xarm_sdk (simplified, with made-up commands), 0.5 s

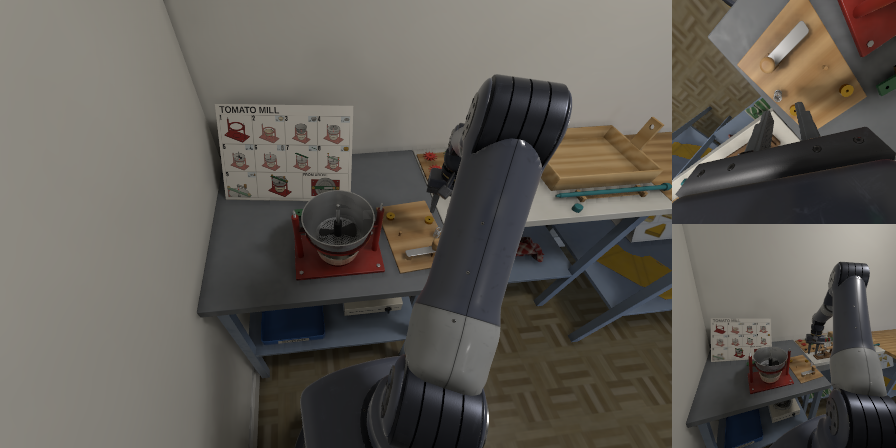R 517 -268 131, 0 0 -100, 45 89 0, 34. Base. Head -12 51. Camera 16 136 777, 62 -13 -78, -21 -98 0
arm.set_servo_cartesian([517.0, -268.4, 131.4, 179.9, -0.2, 153.3])
arm.set_gripper_position(263)
base.move(0.0, 0.0, 0.0)
head.move(-12.2, 50.9)

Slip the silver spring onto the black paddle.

arm.set_servo_cartesian([516.3, -285.5, 68.0, 179.8, 0.2, 153.8])
base.move(0.1, 0.1, 0.0)
head.move(-12.1, 50.9)
